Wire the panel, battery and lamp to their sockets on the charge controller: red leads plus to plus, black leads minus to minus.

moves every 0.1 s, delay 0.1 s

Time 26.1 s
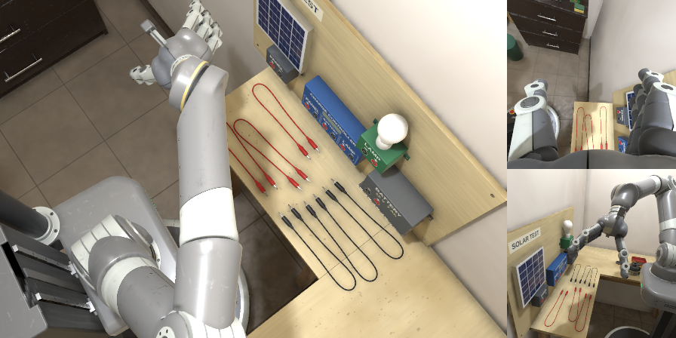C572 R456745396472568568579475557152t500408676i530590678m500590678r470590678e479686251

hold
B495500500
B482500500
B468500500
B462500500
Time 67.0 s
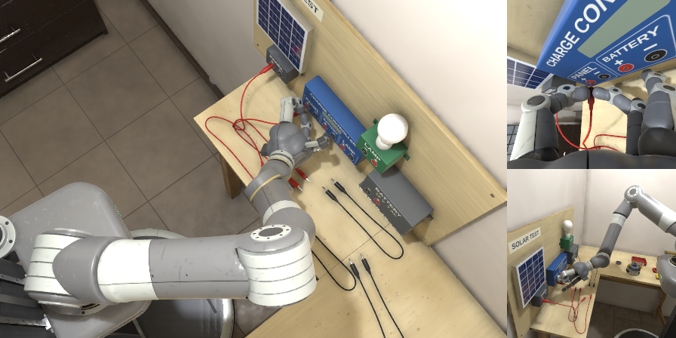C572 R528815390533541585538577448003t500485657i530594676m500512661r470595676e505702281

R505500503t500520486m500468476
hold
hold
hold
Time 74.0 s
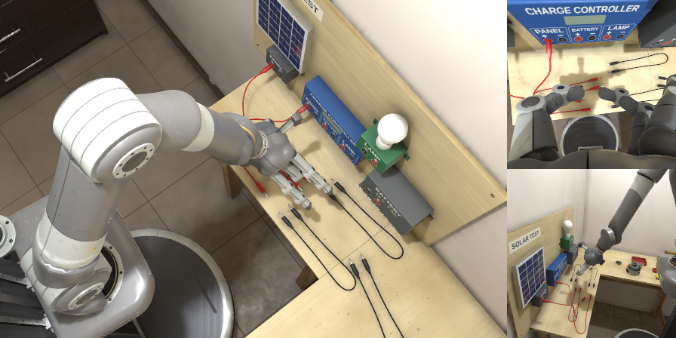C572 R519804358545587519549494413022t500476658i530625657m500522660r470625657e453656315

R504504487493485507500
R503505485495484508500
R503506483497484508500
R501506484499483508500e519502483
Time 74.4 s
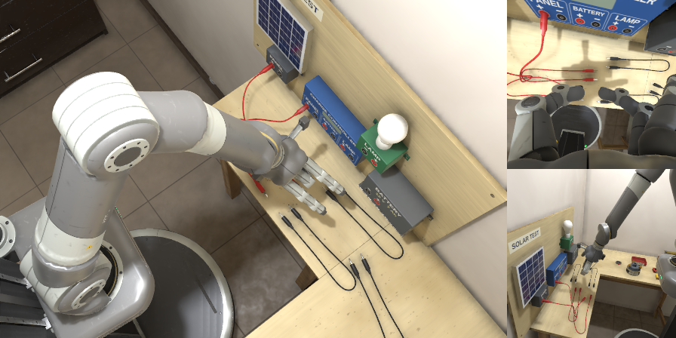C572 R520805352531593520568492427022t500476658i530625657m500522660r470625657e452656317

R501506485501483507500e520503481
R501506485503483506500e522505477
R501506483504483505500e523505473
R500507482506483503500e523506472
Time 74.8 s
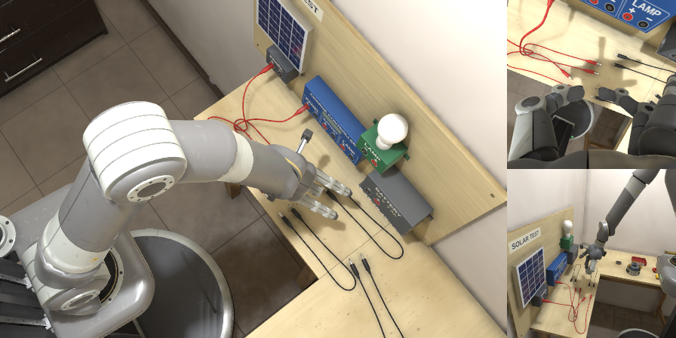C572 R520808347517595526583500445022t500476658i530625657m500522660r470625657e461657309

R500508481508484501500e523508471
R499509482510486499500e521509470
R499509482511487498500e521511469
R500510482511488496500
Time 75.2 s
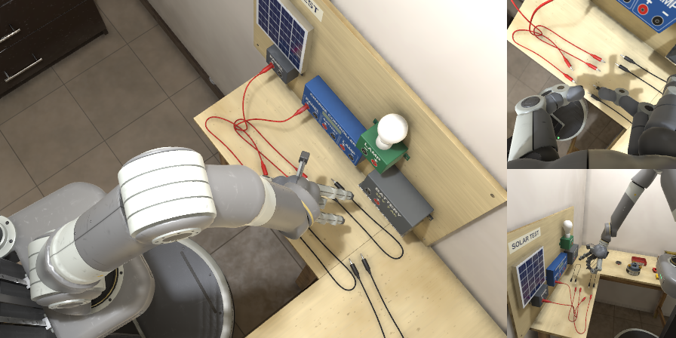C572 R519812338507590542595507469022t500476658i530625657m500522660r470625657e471661296

R500511482512488495500
R499513481513489494500
R499515482514489493500
R499519484514490492500
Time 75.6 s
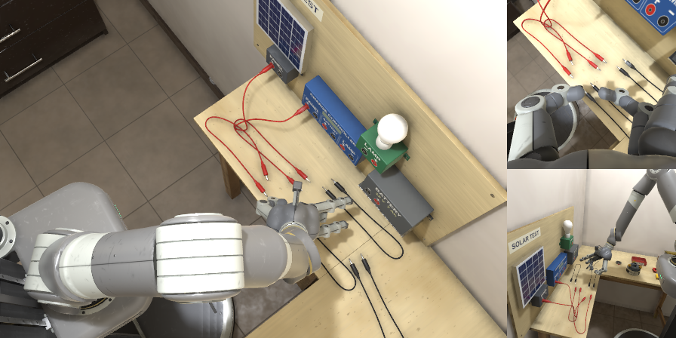C572 R519817331506581559599502487022t500476658i530625657m500522660r470625657e480668278

R499523485514490491500
R499530488513490491500
R499537492511491491500
R499537497507494493500
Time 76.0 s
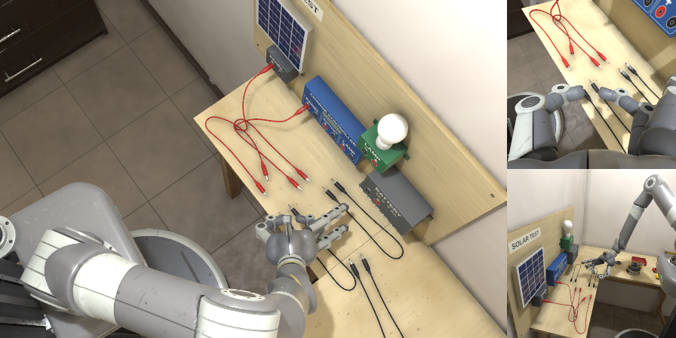C572 R518828325505567574599490502022t500476658i530625657m500522660r470625657e490685257

R499530502504496496500
R500519503501498498500
hold
R500501500
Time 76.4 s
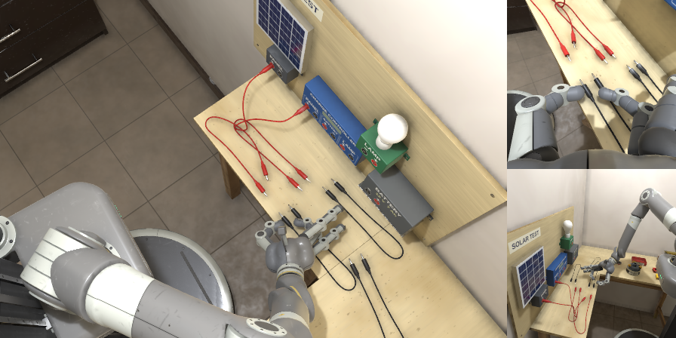C572 R518839326505562578598484507022t500476658i530625657m500522660r470625657e496702247

hold
hold
R501501500
R501503501
R501505502
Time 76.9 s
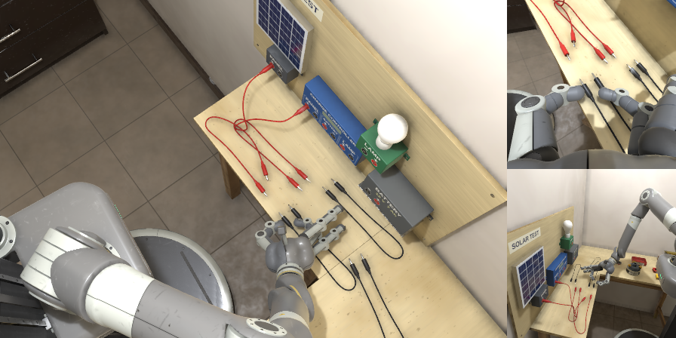C572 R519839326505562578598484507022t500476658i530625657m500522660r470625657e497702247

R501505502500500501500
R500505502
R500505502
R501505502
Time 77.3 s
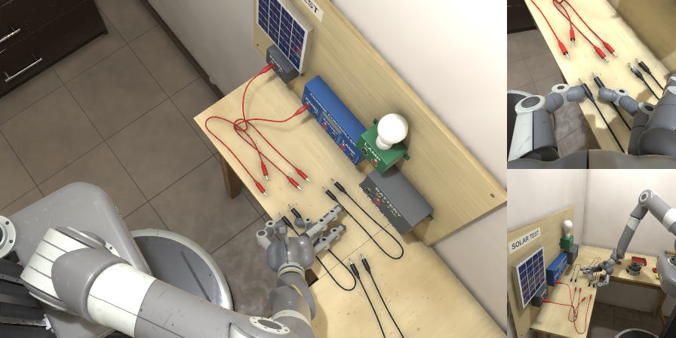C572 R519842327504562578599485507022t500476658i530625657m500522660r470625657e498705248

R501505501
R501506501
R500505501
R500504501
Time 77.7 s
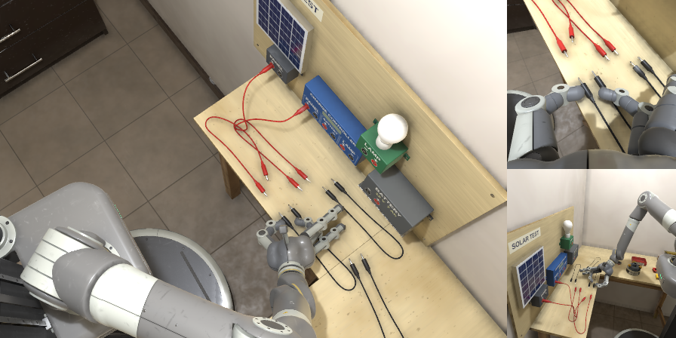C572 R519844327504562578599485507022t500476658i530625657m500522660r470625657e499707248

hold
R500501500
hold
hold
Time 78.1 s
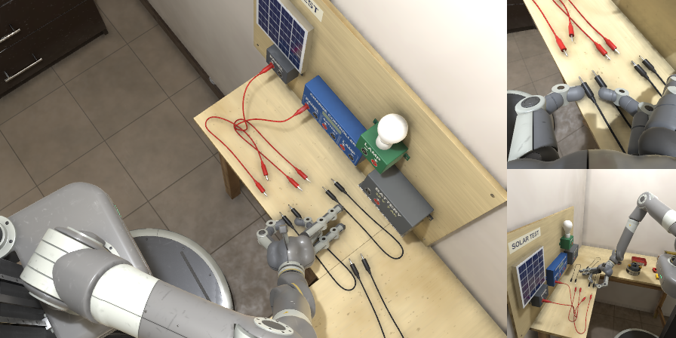C572 R519845328504562578599485507022t500477658i530625657m500522660r470625657e499708248

hold
hold
hold
R501503501500494499500t500504501m500495500
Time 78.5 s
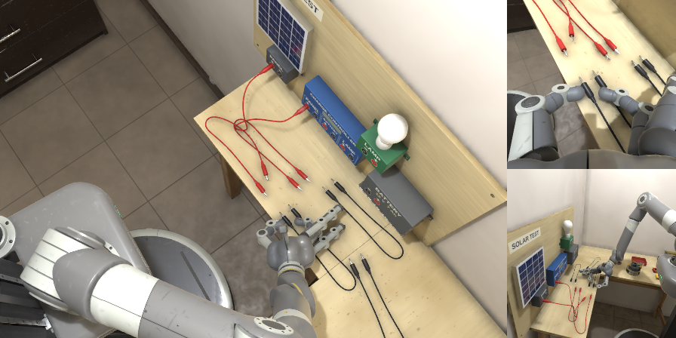C572 R519845328504562578599485507022t500477658i530625657m500522660r470625657e499708248

R502504502500487499500t500504500
R503505502500484500500m500495500
R503504501500484500500t500503501m500495500
R502504500499484499500m500495500
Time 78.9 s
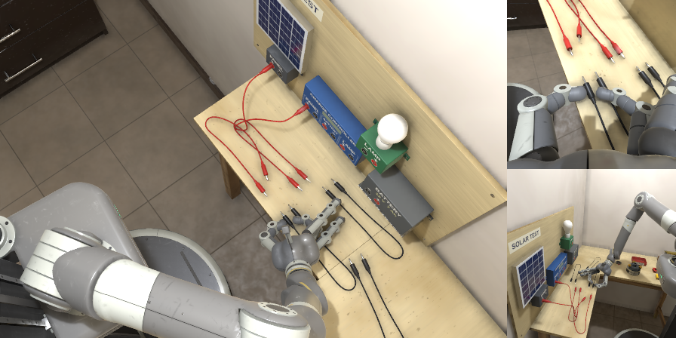C572 R519845328492562578596485522014t500480657i530625657m500517660r470625657e502708255

R502504500499485499500t500503501m500495500
R502504500500491499500t500503501m500495500
Rt500503501m500495500
R501504499500499499500t500499500m500499499
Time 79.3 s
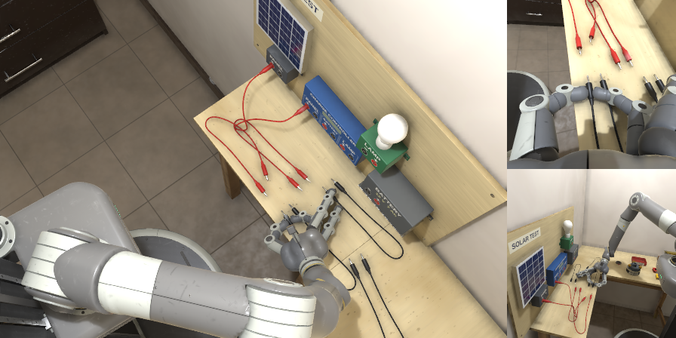C572 R519845329477562575590485540005t500483657i530625657m500511660r470625657e505709263

R501503499t500506496i500496504m500488492r500496503
R501500499t500513491i500493506m500477483r500493506
R501496499t500519487i500493506m500470476r500493506
R500492500i500492506r500492506
